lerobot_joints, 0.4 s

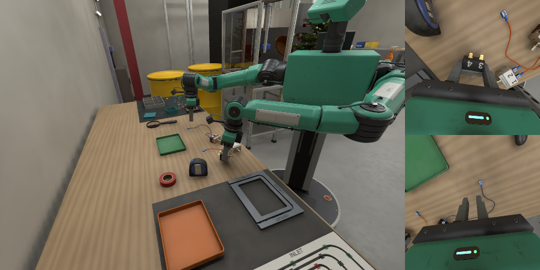R joints -30 71 43 119 77 -106 67, 383 -565 77, 5 -5 -100, -79 -62 -1, 18. L joints 83 -14 -86 66 -99 82 3, 545 -268 41, 4 -17 -98, -97 -23 0, 45. Torso joints 546. Camera 1108 10 479, -72 -50 -48, -55 83 -4
{"right_j1.pos": -30.4, "right_j2.pos": 71.4, "right_j3.pos": 43.3, "right_j4.pos": 119.1, "right_j5.pos": 77.5, "right_j6.pos": -105.5, "right_j7.pos": 67.3, "right_grip.pos": 16, "left_j1.pos": 82.6, "left_j2.pos": -14.3, "left_j3.pos": -86.3, "left_j4.pos": 66.1, "left_j5.pos": -99.4, "left_j6.pos": 81.7, "left_j7.pos": 3.2, "left_grip.pos": 40, "t1.pos": 545.7}

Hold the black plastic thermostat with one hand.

{"right_j1.pos": -30.3, "right_j2.pos": 71.4, "right_j3.pos": 43.4, "right_j4.pos": 119.1, "right_j5.pos": 77.6, "right_j6.pos": -105.7, "right_j7.pos": 67.4, "right_grip.pos": 16, "left_j1.pos": 81.2, "left_j2.pos": -16.6, "left_j3.pos": -85.5, "left_j4.pos": 59.8, "left_j5.pos": -95.8, "left_j6.pos": 82.3, "left_j7.pos": -29.1, "left_grip.pos": 29, "t1.pos": 544.3}
